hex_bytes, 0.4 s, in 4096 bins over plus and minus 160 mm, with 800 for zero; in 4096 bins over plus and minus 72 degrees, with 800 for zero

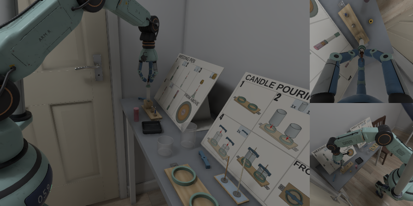R -28 247 927, 0 100 1, -74 -1 67, 17, tips 0 -16 147, 14 9 146, -15 8 147. Base. Camera 1230, 1 38 93, 100 -1 0

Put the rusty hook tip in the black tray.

800800800800800800FF38008418017D57EE8018377E0802800800800
